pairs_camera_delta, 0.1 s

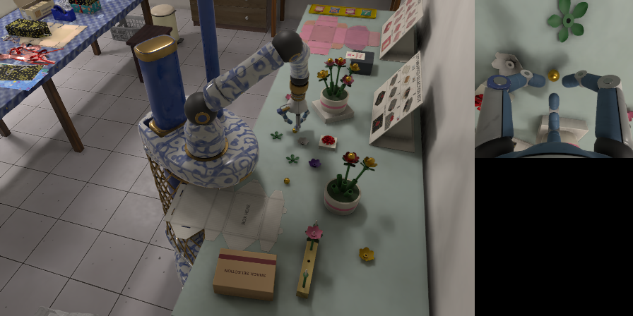R 256 -145 1610, 5 70 71, -3 -71 71, 30, tips 0 -23 133, 20 11 133, -20 12 133. Base. Camera 1085, -5 -71 -70

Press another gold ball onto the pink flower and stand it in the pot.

position x=+1 y=+13 z=+12 rotation rx=+0.2 ry=+3.2 rz=+3.2 grip=-1 thumb thumb_x=+0 thumb_y=+0 thumb_z=-1 index index_x=+0 index_y=+0 index_z=+0 middle middle_x=+0 middle_y=+0 middle_z=+0 | base forward=+0 left=+0 turn_left=+0.0
